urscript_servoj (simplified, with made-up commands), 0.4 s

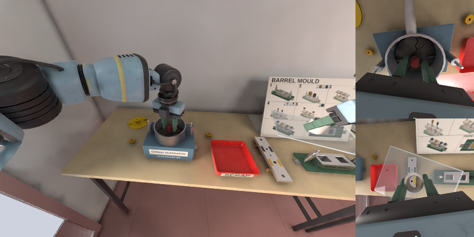R joints 125 79 -72 113 -93 84 -157, 514 -415 221, 46 7 -88, 18 -98 2, 41. L joints 138 12 -108 72 -70 82 35, 590 53 128, 0 0 -100, -37 -93 0, 36. Torso joints 335. Base. Head 2 39. Camera 223 4 467, 78 3 -63, 4 -100 0
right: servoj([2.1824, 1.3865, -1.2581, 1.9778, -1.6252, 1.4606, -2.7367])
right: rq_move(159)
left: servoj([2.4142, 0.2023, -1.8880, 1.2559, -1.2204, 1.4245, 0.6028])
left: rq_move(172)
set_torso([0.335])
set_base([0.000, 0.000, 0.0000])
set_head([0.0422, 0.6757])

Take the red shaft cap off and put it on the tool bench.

right: servoj([2.1832, 1.3864, -1.2574, 1.9784, -1.6249, 1.4616, -2.7362])
right: rq_move(182)
left: rq_move(255)
